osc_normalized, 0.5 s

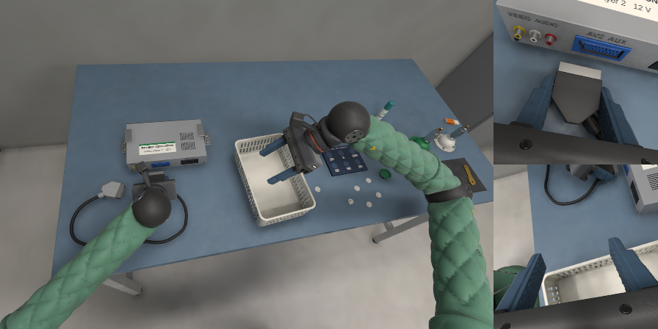R 665 -109 230, 12 66 -74, 98 -19 0, 70. L 824 154 16, 69 -13 -71, -19 -98 0, 46. Camera 420 153 785, 41 -32 -85, -39 -91 15

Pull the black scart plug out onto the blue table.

[0.000, -0.003, 0.000, 0.000, 0.000, -0.001, -0.27, 0.001, -0.003, 0.000, 0.000, 0.000, -0.001, 0.35]
